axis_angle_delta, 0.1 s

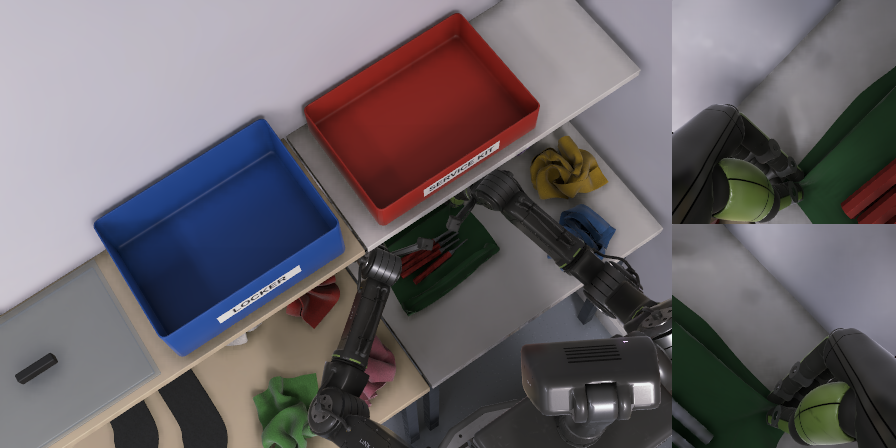R 580 -180 20, -1 0 -100, 98 18 -1, 0, tips 14 40 125, 20 53 126, 4 52 126, -13 47 122, -28 49 109. L 577 26 19, -2 0 -100, -98 19 2, 0, tips 15 -39 125, 23 -51 126, 3 -47 125, -12 -47 122, -28 -49 109. Base. Camera -57 321 1932, 36 -13 -92, -55 -83 -10

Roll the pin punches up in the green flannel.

right position: 1.2 -0.1 0.1; rotation: -0.57 -0.77 -0.27 0.2; thumb: 0.4 3.0 -1.4; index: 0.0 -1.9 -0.8; middle: 0.1 -0.9 -0.5; ring: 0.0 0.1 0.0; little: 0.0 0.1 0.0
left position: 1.3 0.2 0.0; rotation: 0.64 -0.67 0.38 0.2; gripper: 0.0; thumb: 0.3 -3.0 -1.4; index: -0.4 1.8 -0.8; middle: 0.2 0.6 -0.4; ring: 0.0 0.0 0.0; little: 0.0 0.0 0.0
base: 0.0 0.0 0.0
